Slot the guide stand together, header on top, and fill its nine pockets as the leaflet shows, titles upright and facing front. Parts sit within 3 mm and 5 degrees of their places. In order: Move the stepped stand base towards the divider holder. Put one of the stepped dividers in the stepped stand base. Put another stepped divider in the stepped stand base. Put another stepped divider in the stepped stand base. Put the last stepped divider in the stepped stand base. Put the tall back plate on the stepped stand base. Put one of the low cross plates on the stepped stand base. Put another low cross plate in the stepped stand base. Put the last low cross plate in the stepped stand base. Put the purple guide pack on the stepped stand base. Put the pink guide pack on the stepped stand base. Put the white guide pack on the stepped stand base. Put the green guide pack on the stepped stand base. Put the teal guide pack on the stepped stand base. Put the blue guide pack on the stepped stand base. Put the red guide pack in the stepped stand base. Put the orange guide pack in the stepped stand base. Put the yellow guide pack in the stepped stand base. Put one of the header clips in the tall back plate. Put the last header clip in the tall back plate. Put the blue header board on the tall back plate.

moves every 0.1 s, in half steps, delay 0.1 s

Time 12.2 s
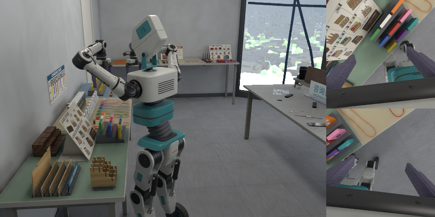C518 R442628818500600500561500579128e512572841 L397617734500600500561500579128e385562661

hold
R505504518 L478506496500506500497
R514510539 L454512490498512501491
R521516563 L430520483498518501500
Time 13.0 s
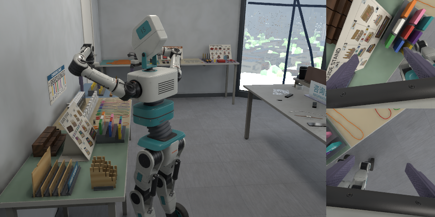C518 R449633839500600499561501579128e521580845 L374623728499600499576501566107e380571656

R531522588 L397528476498526504494e485530493
R524518573 L395528475498526504500e488526496
R518514555 L397528476499524506493
R512508535 L397528476499524506500
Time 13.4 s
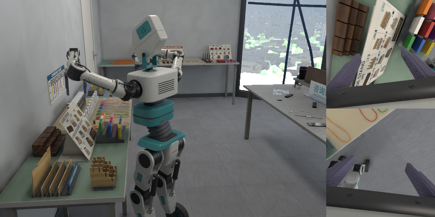C518 R454637857500600499561501579128e527585846 L351629723498600498587503549094e377578655

R506504520 L397530476499526506495
R503502508 L398534478499526506500
R501500502 L400540478499524506494e489516515
L406550479499524506500
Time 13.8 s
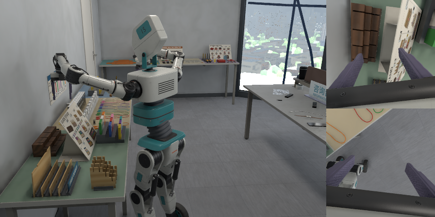C518 R456638861500600500561500579128e528587847 L329636717495600498595505532083e374583656

L413558482499522506496
L419570485499520506500
L428578486501518504500
L439588489501514504500
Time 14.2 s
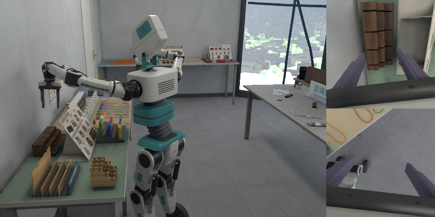C518 R456638861500600500561500579128e528587847 L311651712493600498598507516079e370589661

L451594492501512504496e489536515
L463600496501510504500e490534514
L476600500502506503500
L486586500501504502500
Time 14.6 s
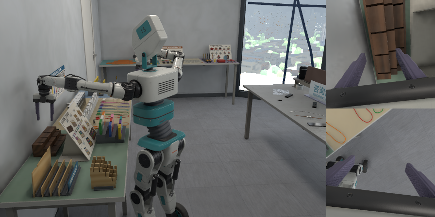C518 R456638861500600500561500579128e528587847 L301672710491600499599509508075e367597665

L493566500
L498544501
L499526503
L499512503
